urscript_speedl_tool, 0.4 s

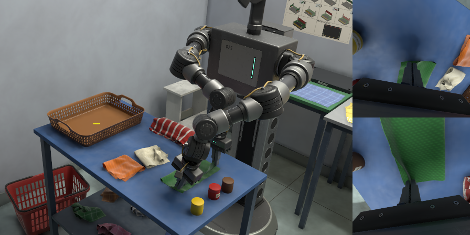R 225 918 1373, 3 100 -2, -73 4 68, 2. L 74 918 1204, -23 95 23, -69 -33 64, 2. Base. Camera 947, 3 47 88, 100 -7 0

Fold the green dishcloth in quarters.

speedl(in_tool([-0.001, 0.002, 0.000, 0.00, 0.02, 0.00]), a=5) # right
rq_move(223) # right
speedl(in_tool([0.000, 0.000, 0.000, -0.01, 0.02, 0.01]), a=5) # left
rq_move(223) # left
set_base([0.000, 0.000, 0.000])
